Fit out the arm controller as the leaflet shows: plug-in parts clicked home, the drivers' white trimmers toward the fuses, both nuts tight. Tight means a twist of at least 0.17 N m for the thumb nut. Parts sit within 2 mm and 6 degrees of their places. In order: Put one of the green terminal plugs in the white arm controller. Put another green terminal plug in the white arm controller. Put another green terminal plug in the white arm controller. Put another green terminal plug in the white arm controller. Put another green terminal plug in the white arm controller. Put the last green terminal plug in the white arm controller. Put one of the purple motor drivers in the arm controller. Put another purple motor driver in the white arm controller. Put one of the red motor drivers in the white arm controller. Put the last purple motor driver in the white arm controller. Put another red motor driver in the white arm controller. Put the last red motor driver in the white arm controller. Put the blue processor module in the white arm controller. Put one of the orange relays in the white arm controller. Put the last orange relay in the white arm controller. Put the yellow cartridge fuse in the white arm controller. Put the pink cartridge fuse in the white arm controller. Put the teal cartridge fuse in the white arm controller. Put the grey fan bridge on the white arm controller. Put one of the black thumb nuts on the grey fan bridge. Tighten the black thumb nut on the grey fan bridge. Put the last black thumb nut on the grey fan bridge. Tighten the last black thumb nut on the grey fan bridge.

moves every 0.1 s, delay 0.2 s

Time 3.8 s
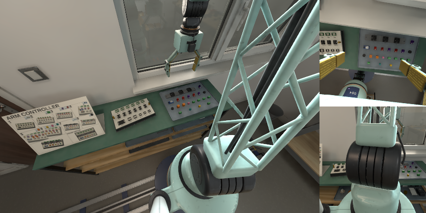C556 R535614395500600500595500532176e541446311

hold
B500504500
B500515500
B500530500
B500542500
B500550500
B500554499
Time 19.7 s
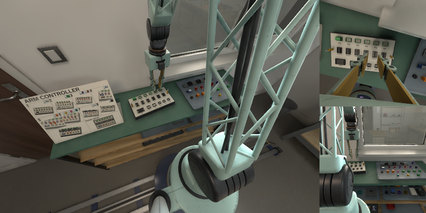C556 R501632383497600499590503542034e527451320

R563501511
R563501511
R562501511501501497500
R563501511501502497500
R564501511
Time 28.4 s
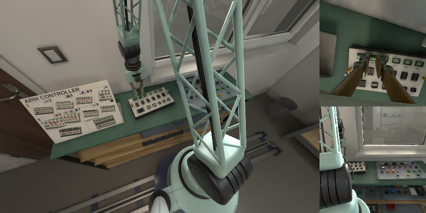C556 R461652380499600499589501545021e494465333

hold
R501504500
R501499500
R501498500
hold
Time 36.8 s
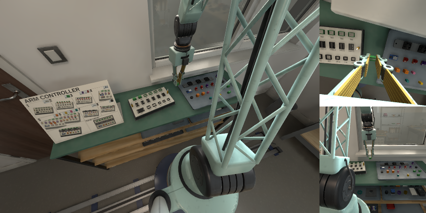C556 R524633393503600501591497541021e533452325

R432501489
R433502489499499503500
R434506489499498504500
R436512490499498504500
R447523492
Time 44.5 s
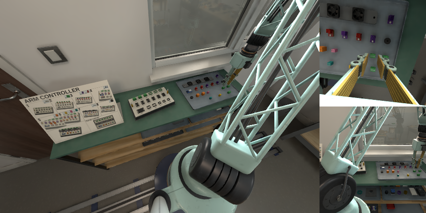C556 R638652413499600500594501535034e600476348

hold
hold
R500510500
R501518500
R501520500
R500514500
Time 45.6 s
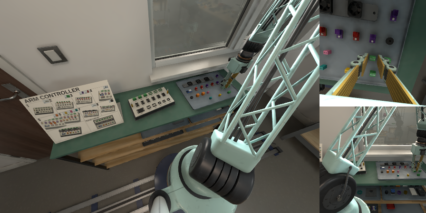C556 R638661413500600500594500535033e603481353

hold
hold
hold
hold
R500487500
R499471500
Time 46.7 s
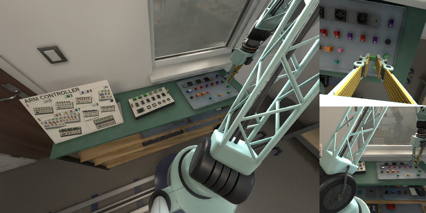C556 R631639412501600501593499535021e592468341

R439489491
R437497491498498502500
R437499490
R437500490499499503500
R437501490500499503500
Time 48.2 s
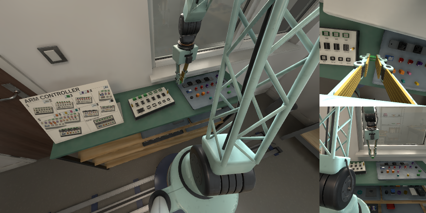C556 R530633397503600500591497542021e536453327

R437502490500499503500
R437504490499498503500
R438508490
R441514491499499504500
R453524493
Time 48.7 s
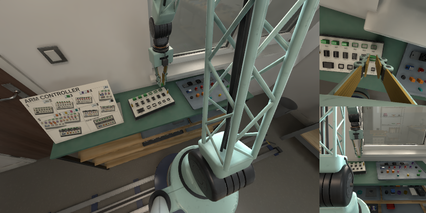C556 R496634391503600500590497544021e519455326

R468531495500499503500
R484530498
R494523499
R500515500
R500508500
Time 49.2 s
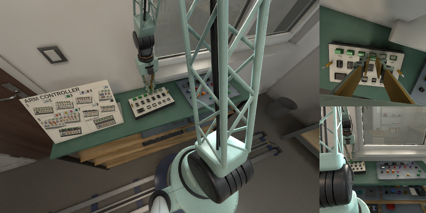C556 R481647389501600500589499545021e507462334

R501502499
hold
hold
hold
R500501500499500501500
R500502501499500502500
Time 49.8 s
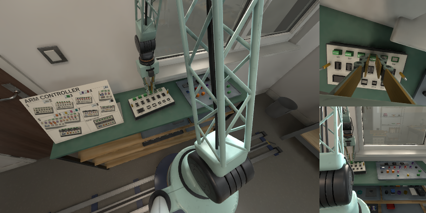C556 R481649389500600500589500545021e507463336

R501503501
R500503500
R500505499
R500506500
R500505500
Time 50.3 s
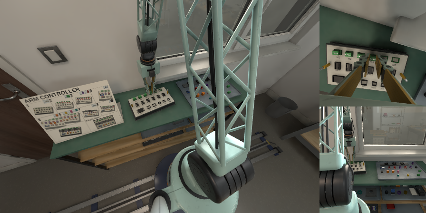C556 R481651389498600499589502545021e507464337

hold
hold
hold
R500502500
R500505500
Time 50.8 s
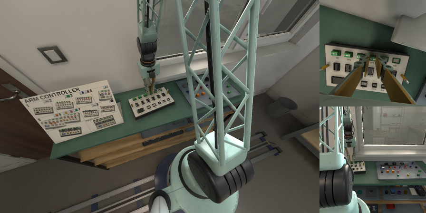C556 R481652389498600500589502545021e507464338

R500507500
R500509500
hold
hold
R501503499
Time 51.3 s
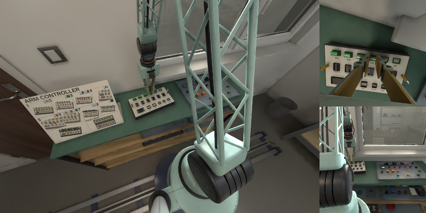C556 R481653390499600500589501545021e506465339

R501499499
R501498499
hold
hold
R500500500500500500500
hold
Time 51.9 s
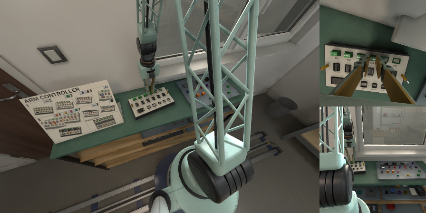C556 R481653389499600500589501545021e507464338

hold
hold
hold
hold
hold
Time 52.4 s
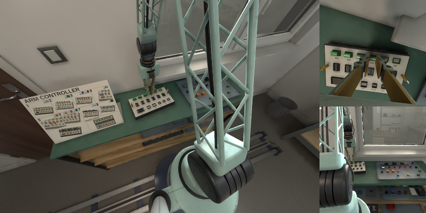C556 R481653389499600500589501545021e506464338

hold
R500500500500500500510
R500500500500500500508
hold
hold
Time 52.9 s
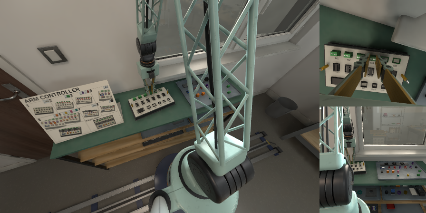C556 R481653389499600500590501545021e506464338

hold
hold
hold
hold
R501485500
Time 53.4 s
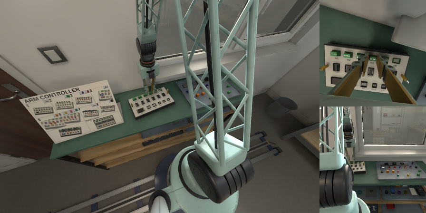C556 R481653389499600500590501545029e506464338

R504470500500500501505
R517460500
R532462502499500500500
R548471502
R558483503499501499500
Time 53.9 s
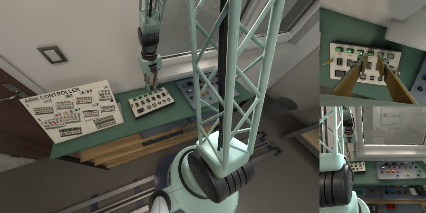C556 R488638390498600500589502545034e516456327

R563494505499502499500
R564498504
R565500504500502498500
R565500504
R565500504500501496500
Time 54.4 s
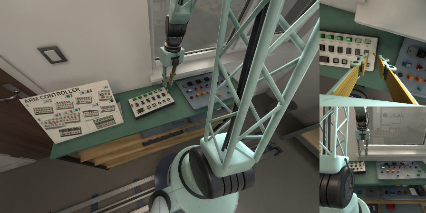C556 R521633392496600500590504543034e535452325

R564501504500501496500
R564501504500502496500
R565501504
R564501504500501497500
R564500503500501497500
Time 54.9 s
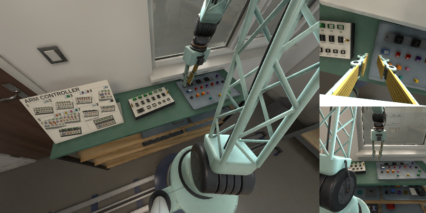C556 R556633394496600500591503541034e552452326

R564501504500502496500
R564501504
R565501503
R565501504500501497500
R564501504500502497500
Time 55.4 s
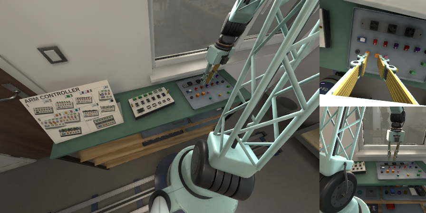C556 R590633396497600500592503539034e570455327

R564502503
R565502503500502496500
R564505503
R563512504
R559520504500501497500
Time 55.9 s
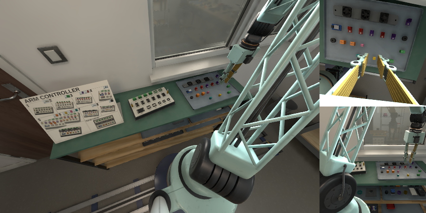C556 R625633398497600500593503536034e588461330

R545530503
R528535501500501497500
R513532500
R504525500
R501515500501500497500
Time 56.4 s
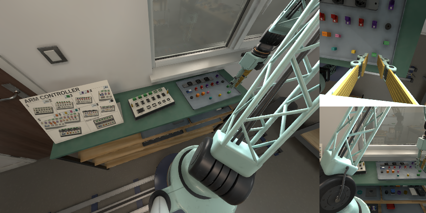C556 R645648399497600499594503535034e604472339

R500508500
R500503499
hold
hold
hold
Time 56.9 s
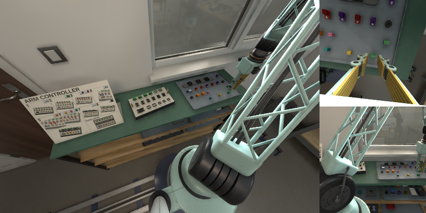C556 R645653399500600500594500535034e605474341

R500508500
R500517500
R500519501
R500514500
R500509500
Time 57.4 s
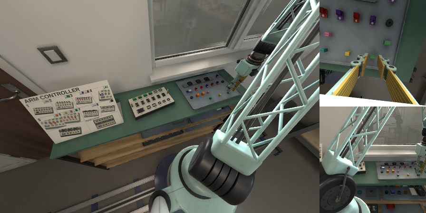C556 R645658400500600500594500535034e607477344

R500506500500500500477
hold
hold
hold
hold
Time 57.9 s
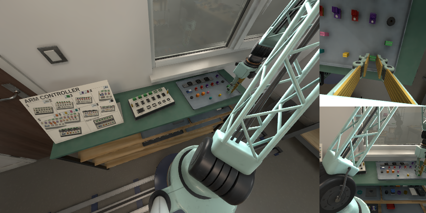C556 R645661400500600499594500535021e608478346

hold
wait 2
R500486500
R499469500
R491453499
R481448500500500500500
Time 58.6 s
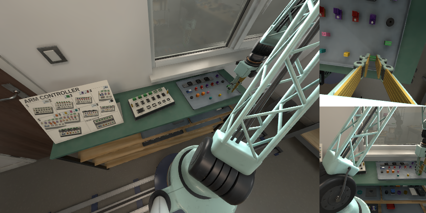C556 R645654400500600500594500535021e605474342

R463454499499499500500
R448466499
R438482499499499501500
R435492498499498502500
R433498498
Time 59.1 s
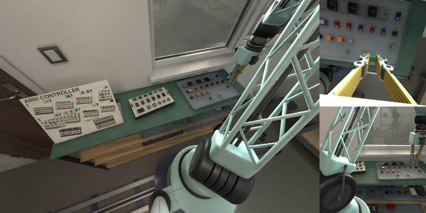C556 R623633399502600501593498536021e585460330

R433500497499498503500
R433501497
R433501498
R433500498499499503500
R432500498500498503500
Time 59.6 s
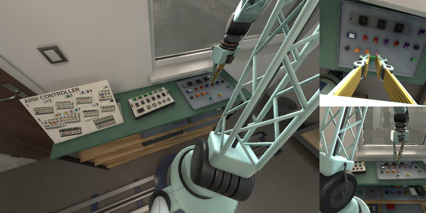C556 R587633398503600500592497538021e566455328

R432501498500498503500
R432501497
R433501497499499504500
R434500497499498504500
R433501498
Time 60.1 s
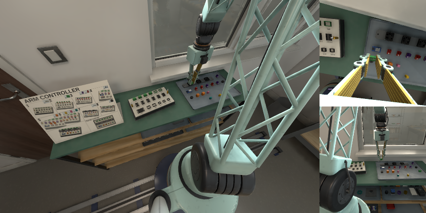C556 R551633396503600500591497541021e547453327

R432501498500499503500
R432501498500498503500
R432502497
R434507497499498504500
R436513497
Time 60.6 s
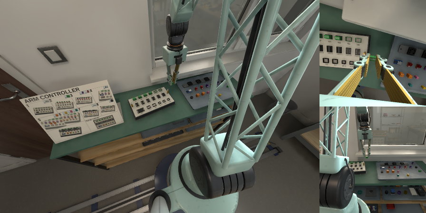C556 R515633395503600501590497543021e529453326

R447523498
R462530499500499503500
R480531500
R493525499
R500516499
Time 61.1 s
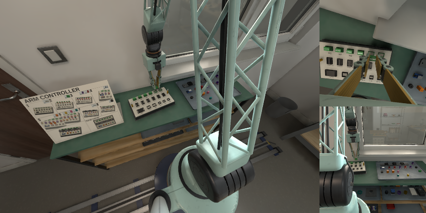C556 R491645394502600500589498545021e513461335

R501508500
R500502500
hold
hold
hold
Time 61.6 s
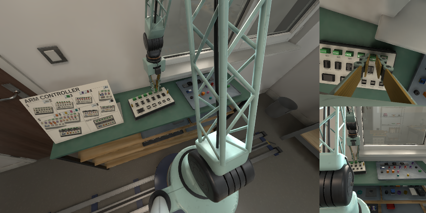C556 R491649394500600500589500545021e513463339

R500503500
R500505500
R500506500
R500506500
R500505500
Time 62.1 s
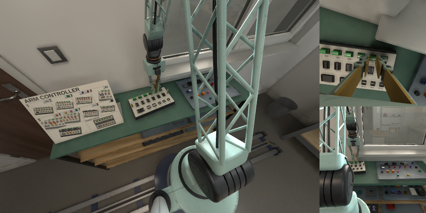C556 R491651394500600500589500545021e512464340

hold
R500500500499500500500
hold
hold
R500502499
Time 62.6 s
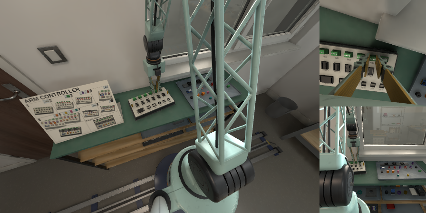C556 R491652394500600499589500545021e512465341

R500505499
R500507500
R500509500
hold
hold
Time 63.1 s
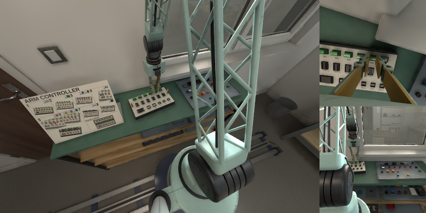C556 R491652394500600499589500545021e512465341

R500503500
R500499499
R500498499
hold
hold
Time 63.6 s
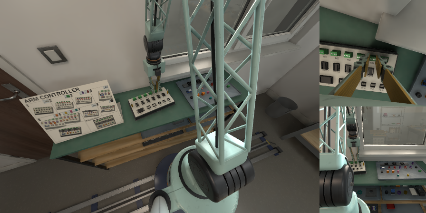C556 R491652394500600500589500545021e512465341

R500500500500500500500
hold
hold
hold
R500500500500500500510
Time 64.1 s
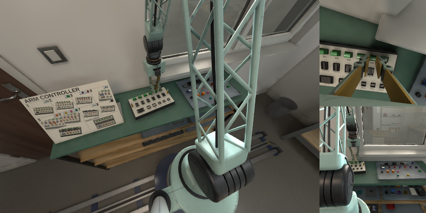C556 R491652394500600500589500545021e512465341

R500500500500500500508
hold
hold
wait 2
R501484500500500500505
R504468500
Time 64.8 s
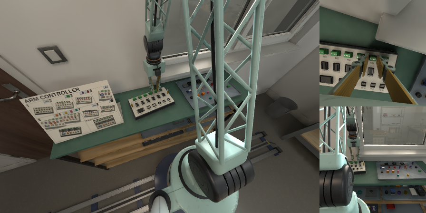C556 R491652394500600500589500545029e512465341

R520459502
R538462507499501500500
R554472508499502500500
R562484509
R566495510500501499500
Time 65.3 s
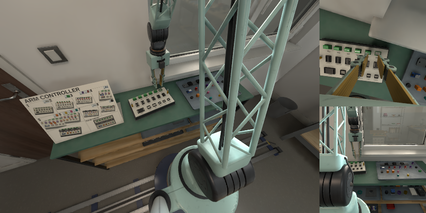C556 R502635396499600500590501544034e525455329

R567499510500502498500
R568501509
R568501510500501497500
R568500510500502497500
R568500510
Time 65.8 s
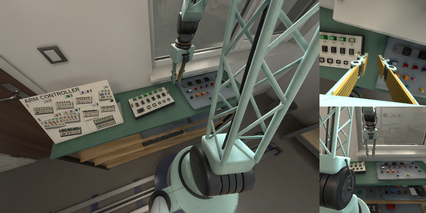C556 R537633401497600500591502542034e544454330

R568501509500501497500
R567501510500501497500
R567501509500502496500
R568501509
R568501509500501497500
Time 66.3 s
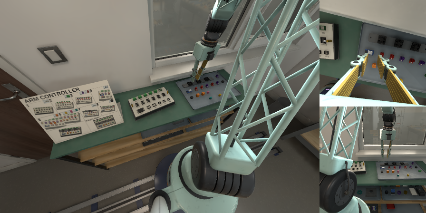C556 R574633406497600499592503540034e563457334

R568501509500502497500
R568501510
R568500509
R568502510501502497500
R567503510
